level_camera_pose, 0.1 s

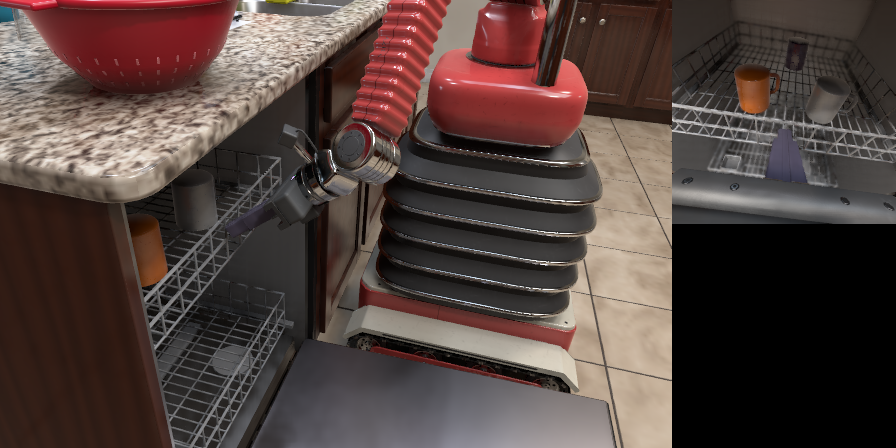R -154 465 737, -76 61 23, 28 -1 96, 0. Camera 533, 2 52 85, 100 -3 0
R462616434424561523528499596000

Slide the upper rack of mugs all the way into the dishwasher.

R470615432424561523528499596040
